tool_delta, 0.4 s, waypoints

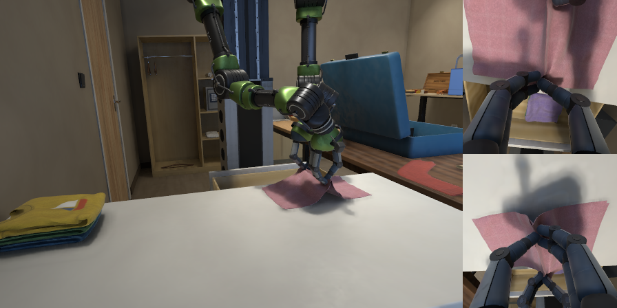R 256 281 810, -1 100 7, -97 0 -23, 0, tips 0 -8 144, 12 4 145, -12 2 146. L 230 280 926, 2 100 -9, -95 -1 -30, 0, tips 0 4 141, 12 -7 145, -12 -7 144. Base. Camera 1149, -1 24 97, 100 4 0

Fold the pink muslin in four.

R500500478500502499500t500522488i500485492m500481490 L501502480500501500500t500486493i500513494m500512494 B500500500
